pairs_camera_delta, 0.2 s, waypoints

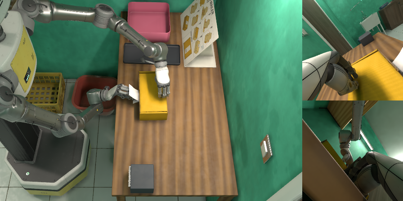R -95 -26 1849, 93 36 5, 27 -59 -76, 6, tips 16 36 133, 25 60 135, 7 57 134, -11 54 131. L 51 -35 1802, 2 72 69, -21 -68 71, 6, tips 17 -39 134, 25 -62 136, 6 -62 136, -11 -63 132. Base. Camera 2418, 4 -52 -85

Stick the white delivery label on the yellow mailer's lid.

R: position x=-1 y=+0 z=+1 rotation rx=+0.0 ry=-0.1 rz=+0.1 grip=-6 thumb thumb_x=+0 thumb_y=+9 thumb_z=-2 index index_x=-1 index_y=-6 index_z=-2 middle middle_x=+0 middle_y=-3 middle_z=-1 ring ring_x=+0 ring_y=+0 ring_z=+0 | L: position x=-2 y=+3 z=+9 rotation rx=+0.0 ry=-0.2 rz=+0.2 grip=+16 thumb thumb_x=-3 thumb_y=+16 thumb_z=+3 index index_x=+0 index_y=+0 index_z=+0 middle middle_x=+0 middle_y=+0 middle_z=+0 ring ring_x=+0 ring_y=+0 ring_z=+0 | base forward=+0 left=+0 turn_left=+0.0
